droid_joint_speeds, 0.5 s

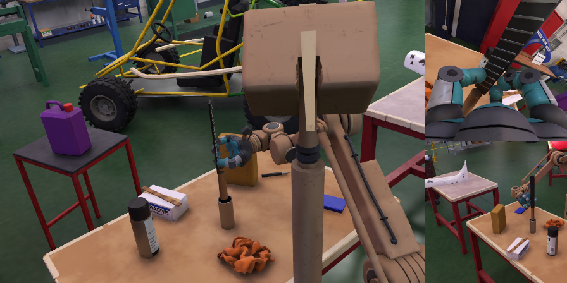R joints -23 49 130 88 101 1, 488 431 257, -57 82 -4, 82 57 -2, 17, tips 0 -29 112, 12 7 102, -12 7 101. Torso joints 48. Camera -568 233 891, 87 17 -47, 13 -99 -11

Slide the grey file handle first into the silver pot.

[0.01, 0.31, 0.29, 0.07, 0.02, -0.02, 0.98, 0.000, 0.000, 0.000, 0.000, 0.000, 0.000, 0.000, 0.000, 0.000, 0.000]
